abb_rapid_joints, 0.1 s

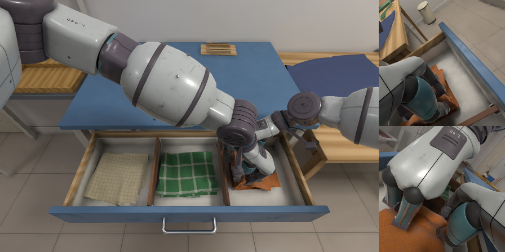R joints 113 63 -109 112 129 -37 -74, 576 -164 38, 1 22 -97, -2 97 22, 7, tips 21 47 151, 30 75 154, 5 74 155. L joints 127 12 -118 115 75 -40 18, 480 -170 41, 0 22 -97, 0 97 22, 5, tips 22 -41 153, 30 -66 154, 5 -67 154. Torso joints 378. Base. Head 0 50. Camera 230 0 597, 64 0 -77, 0 -100 0
T_ROB_R: MoveAbsJ [113.3,63.3,-109.3,112.0,128.8,-36.6,-74.4], vmax, fine, tool0;
T_ROB_R: g_MoveTo 7.0;
T_ROB_R: Set_thumb [20.6,47.1,151.2];
T_ROB_R: Set_index [29.8,74.7,154.3];
T_ROB_R: Set_middle [5.4,74.4,154.7];
T_ROB_L: MoveAbsJ [127.1,12.4,-118.1,115.4,75.0,-40.1,18.4], vmax, fine, tool0;
T_ROB_L: g_MoveTo 5.4;
T_ROB_L: Set_thumb [21.6,-41.0,153.2];
T_ROB_L: Set_index [30.2,-66.3,154.5];
T_ROB_L: Set_middle [5.4,-67.4,153.8];
Set_torso [378.0];
Set_base [0.0,0.0,0.0];
Set_head [0.0,50.1];

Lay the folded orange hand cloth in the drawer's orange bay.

T_ROB_R: MoveAbsJ [113.1,63.2,-109.2,111.8,129.0,-36.6,-74.7], vmax, fine, tool0;
T_ROB_R: g_MoveTo 2.4;
T_ROB_R: Set_thumb [21.6,46.1,151.2];
T_ROB_R: Set_index [29.8,72.8,153.3];
T_ROB_R: Set_middle [5.4,75.4,153.7];
T_ROB_L: MoveAbsJ [127.1,12.4,-118.1,115.4,75.0,-40.1,18.3], vmax, fine, tool0;
T_ROB_L: g_MoveTo 0.0;
T_ROB_L: Set_thumb [22.6,-47.0,151.2];
T_ROB_L: Set_index [30.2,-69.3,153.5];
T_ROB_L: Set_middle [5.4,-72.4,153.8];
Set_base [0.1,0.0,0.0];
Set_head [0.0,50.0];
